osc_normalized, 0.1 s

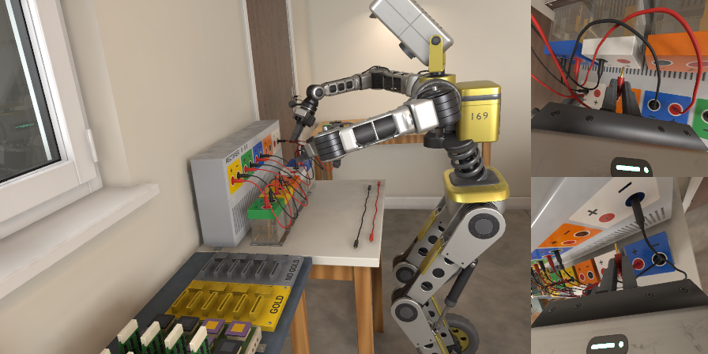R 567 -227 220, 43 34 -84, -8 -91 -41, 10. L 515 -86 172, 78 -39 -50, 47 88 4, 11. Base. Camera 144 1418 579, 31 -91 -29, -95 -29 -11

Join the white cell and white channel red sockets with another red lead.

[0.060, 0.002, -0.009, 0.006, -0.007, 0.036, 0.99, 0.039, -0.018, -0.014, -0.033, -0.014, 0.020, 1.00, 0.000, 0.000, 0.000]
